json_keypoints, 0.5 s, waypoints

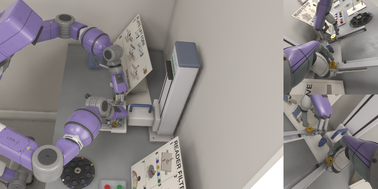R 578 -31 904, -1 -1 -100, 88 48 -1, 30, tips 14 24 124, 24 68 125, 6 69 125, -10 42 58. L 580 107 905, 0 1 -100, -39 92 1, 29, tips 16 -25 124, 24 -69 126, 6 -69 125, -10 -42 58. Base. Camera 503 -811 2026, 14 64 -76, 99 -5 14
{"right": {"points": [578.8, -30.1, 1024.4, 555.8, -43.4, 904.7, 599.5, -19.3, 904.1], "thumb": [14.1, 23.6, 124.5], "index": [23.5, 68.4, 124.9], "middle": [5.9, 68.6, 124.7], "ring": [-9.8, 41.7, 58.2]}, "left": {"points": [580.0, 105.2, 1025.3, 570.6, 129.6, 905.6, 589.8, 84.2, 905.0], "thumb": [16.0, -24.7, 124.4], "index": [24.2, -69.3, 125.6], "middle": [5.8, -68.8, 125.5], "ring": [-10.3, -41.6, 58.4]}, "base": [0.0, 0.0, 0.000]}

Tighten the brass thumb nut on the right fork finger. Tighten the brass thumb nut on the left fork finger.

{"right": {"points": [580.0, -32.5, 1024.7, 574.5, -58.6, 904.9, 583.7, -7.4, 904.6], "thumb": [14.5, 22.3, 124.4], "index": [23.5, 70.5, 125.0], "middle": [5.9, 69.7, 124.7], "ring": [-9.8, 40.4, 65.2]}, "left": {"points": [579.4, 105.7, 1026.4, 554.0, 113.5, 906.6, 603.8, 99.3, 906.3], "thumb": [15.1, -23.0, 124.5], "index": [24.2, -70.5, 125.6], "middle": [5.8, -70.4, 125.4], "ring": [-10.3, -40.3, 66.1]}, "base": [0.1, 0.1, 0.000]}
